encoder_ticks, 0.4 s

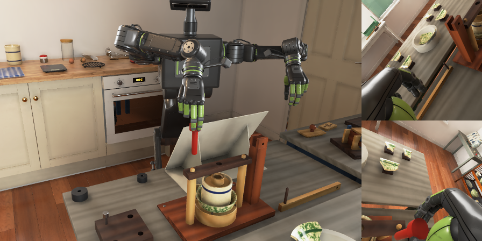R joints 110 17 -109 64 -100 68 -117, 664 -111 1121, -1 0 -100, 98 -22 -1, 28, tips 16 24 124, 24 67 125, 7 68 125, -10 43 56, -22 42 51. L joints 93 87 -77 127 79 -71 34, 410 336 1099, 0 0 -100, -99 14 0, 54, tips 15 -12 124, 24 -81 126, 6 -82 125, -10 -40 66, -22 -39 60. Torso joints 465. Base. Camera 1516 -327 1483, -91 18 -37, 18 98 3
3301,2241,809,2781,916,2825,722,28,16,24,124,24,67,125,7,68,125,-10,43,56,-22,42,51,3102,3039,1170,3489,2950,1242,2433,54,15,-12,124,24,-81,126,6,-82,125,-10,-40,66,-22,-39,60,465,0,0,2048

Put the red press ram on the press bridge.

3264,2110,814,2686,907,2833,765,14,16,41,120,22,58,123,6,58,122,-10,44,55,-21,41,52,3103,3038,1171,3491,2949,1240,2436,54,15,-12,124,23,-82,126,6,-82,125,-10,-40,66,-21,-39,60,465,0,0,2048
